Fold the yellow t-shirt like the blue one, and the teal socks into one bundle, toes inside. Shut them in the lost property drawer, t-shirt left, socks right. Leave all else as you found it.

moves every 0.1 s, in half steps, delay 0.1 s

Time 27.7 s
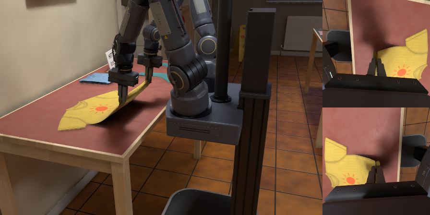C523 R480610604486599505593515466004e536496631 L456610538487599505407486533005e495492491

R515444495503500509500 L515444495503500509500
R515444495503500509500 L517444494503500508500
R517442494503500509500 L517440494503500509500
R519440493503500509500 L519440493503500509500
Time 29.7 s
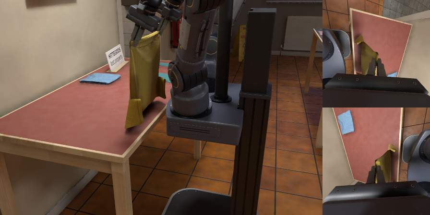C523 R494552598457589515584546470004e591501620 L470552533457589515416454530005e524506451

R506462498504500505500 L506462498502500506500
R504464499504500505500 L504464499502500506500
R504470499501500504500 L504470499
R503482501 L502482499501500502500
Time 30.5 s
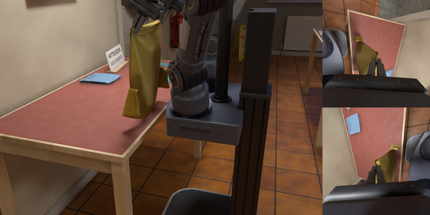C523 R495542598453587517581550471004e593502620 L471542532453587517418450529005e525507450

hold
R500502500 L499500503
hold
R498500501
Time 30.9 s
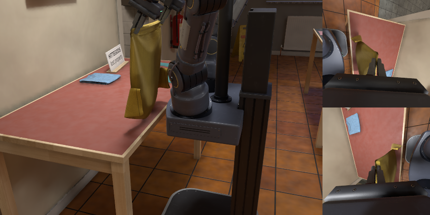C523 R495542598453587517581550471004e593502620 L471542532453587517418450529005e524506450

L500500500
hold
hold
hold
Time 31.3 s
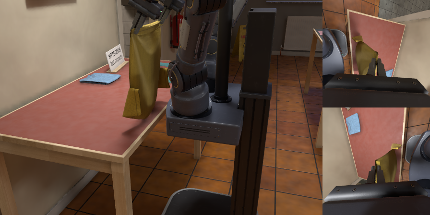C523 R495542598453587517581550471004e593502620 L471542532453587517418450529005e525507450

hold
hold
hold
hold
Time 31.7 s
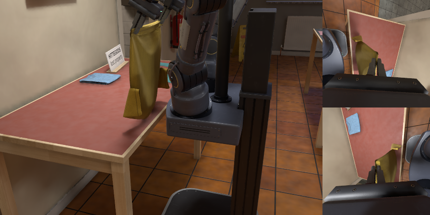C523 R495542598453587517581550471004e593502620 L471542532453587517418450529005e525507450

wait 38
R492504503 L492504503
R485510505 L485510505
R482514509 L481512507
R480514509 L479514507
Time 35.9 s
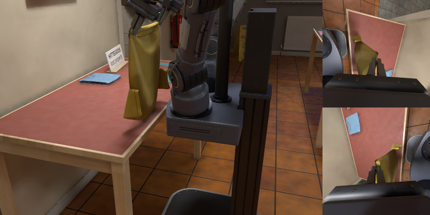C523 R492544599453587517582550471004e591501620 L469544533453587517418450529005e524506451

R479514507 L479514507
R479516507 L479516507
R479516507 L479518507
R477518508 L478518510
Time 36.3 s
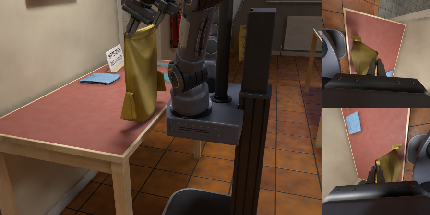C523 R487548601453587517582550471004e587499621 L464548535453587517418450529005e523504454

R478520510 L478518510
R478522510 L477522508
R477522508 L477524508
R477522508 L475522509
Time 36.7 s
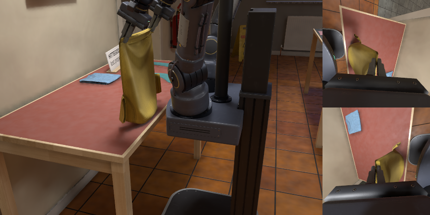C523 R483552602453587517582550471004e583497621 L459552537453587517418450529005e522501457

R475524509 L475522509
R474526511499500498500 L474524509
R474524509 L474524509499500498500
R474524509499500498500 L474526509
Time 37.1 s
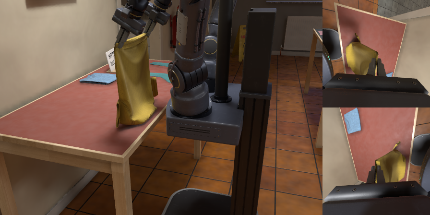C523 R477558604454587517582549471004e576495622 L453558539454587517418451529005e519499461

R474526509499500498500 L474526509499500498500
R474526509499500498500 L474526509499500498500
R472526510499500498500 L472526510499500498500
R472526512499500498500 L472526510499500498500
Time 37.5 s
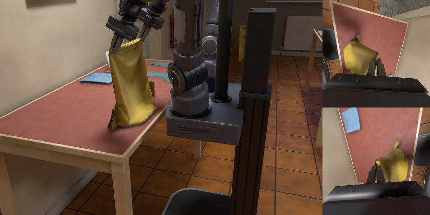C523 R471563607456588516583547470004e568493624 L447563541456588516417453530005e515496467

R472526510499500498500 L472526510499500498500
R472528510499500498500 L472526510499500498500
R472528510499500496500 L472528512499500498500
R472528512 L472528512499500498500
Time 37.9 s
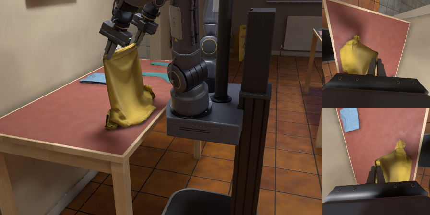C523 R465570609458589515584545470004e559493626 L441569543457589515416455530005e510493474

R470528511499500498500 L470530511499500496500
R470530511499500498500 L470528511
R472530510499500498500 L472528510499500498500
R472530510499500498500 L472530510499500498500
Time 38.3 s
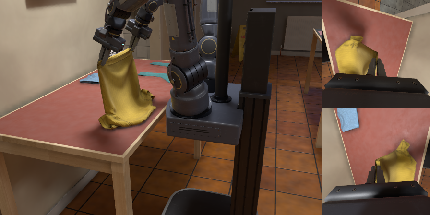C523 R457577612460590515585543470004e549493628 L433577546460590515415457531005e504492481

R472528510499500496500 L472530510499500496500
R470530511496500495500 L470530511499500496500
R470532513498500494500 L470530511498500494500
R472530512498500494500 L472530510498500494500
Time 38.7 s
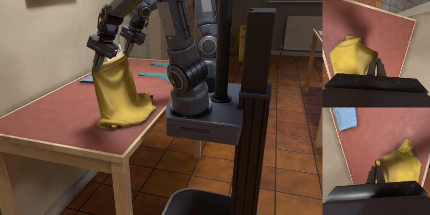C523 R450584614463592513587539469004e539495630 L427584548463592513413461531005e496492489

R472530510498500494500 L472530510498500494500
R472530510498500494500 L472532510498500494500
R472530510498500494500 L472530510498500494500
R472530510498500494500 L472530510497500492500
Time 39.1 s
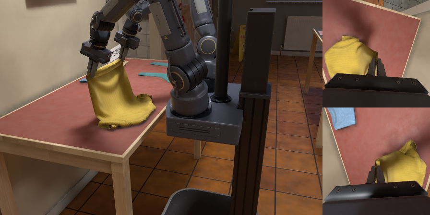C523 R444591616468594511588534468004e529499633 L420591550468594512412466532005e488494497

R472532510498500494500 L472530510497500492500
R472532510498500494500e453526517 L472532510498500494500
R472530510498500494500 L472530510498500494500
R472530510497500492500 L472530510498500494500
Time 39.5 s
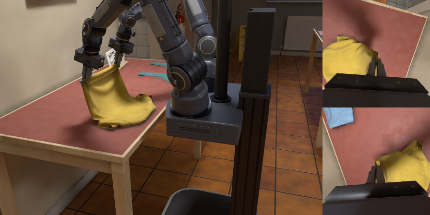C523 R438597618472595510590530468004e520503635 L414597553472595510410470532005e480497503

R472530510497500492500 L472530510498500494500
R472530510498500494500 L472530510498500494500
R474530509498500494500 L474530509498500494500
R474530509498500494500 L474530509498500494500
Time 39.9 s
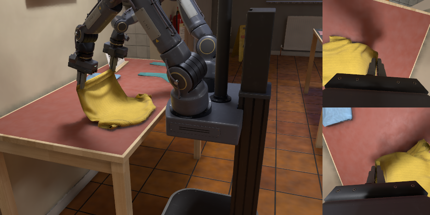C523 R431604621477597508591524467004e511509637 L407604555477597508409476533005e471502508

R474528509498500494500 L474528509498500494500e466528529
R474528509498500494500 L474528509498500494500
R474530509498500494500 L474528511497500492500
R475528509497500492500 L475528509497500492500
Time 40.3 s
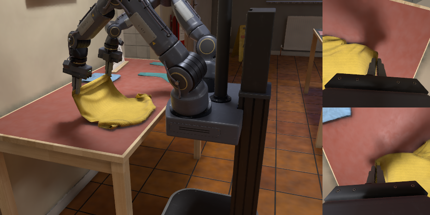C523 R426610623481598507592520467004e503516638 L402610557481598507408480533005e464508513

R475528509497500492500 L475528509497500492500
R475526509497500492500 L475526509497500492500
R475526509497500492500 L475526509497500491500
R475526509497500491500 L475526509497500491500
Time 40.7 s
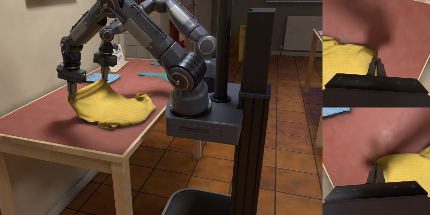C523 R420616625487599505593513467004e496523639 L396616559488599504407487533005e457516517

R477524508497500492500 L477524508497500492500
R477522508497500492500 L479524505498500494500
R479522507497500492500 L479524507498500494500
R480524505497500492500 L479524507497500492500
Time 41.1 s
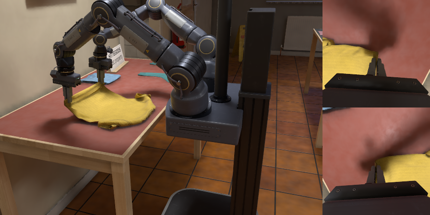C523 R415622627494600502594506466004e490532638 L391622561493600502406493534004e451524520

R480524505498500494500 L481524507497500492500
R481524507498500494500 L483524506497500492500
R484522508498500494500 L485522505498500494500
R485522505498500494500 L485522505499500496500
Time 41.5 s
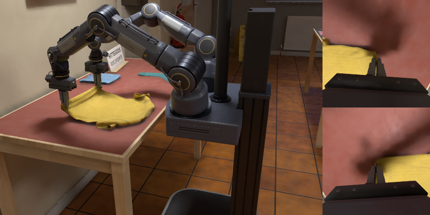C523 R411627628499600500594501466004e484540637 L387627562499600500406499534004e447532524

R487520505 L485522505499500498500
R487520505 L487522505
R487520505 L489520504
R489522504 L489520504
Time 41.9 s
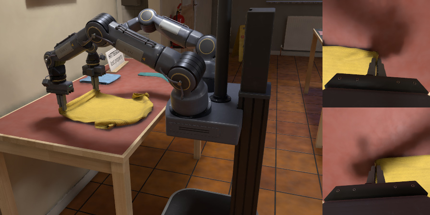C523 R407632629500600500594500466004e481546635 L383632564500600500406500534004e444539526

R491520503 L489518504
R491516505 L491516503
R494510502 L496510501
hold
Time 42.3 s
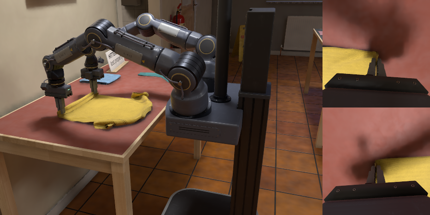C523 R405636630500600500594500466004e479550634 L382636564500600500406500534004e443543527

hold
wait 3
R504498499
R504496499 L503496497
hold
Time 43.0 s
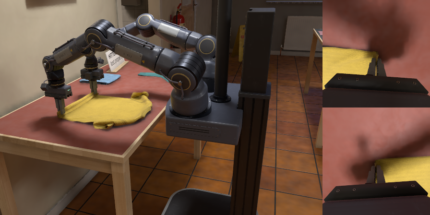C523 R405635630500600500594500466004e479549634 L382635564500600500406500534004e443543527

R504498499
hold
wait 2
R500502500500500500526 L500502500500500500525
R496506501500500500540 L496506501500500500540
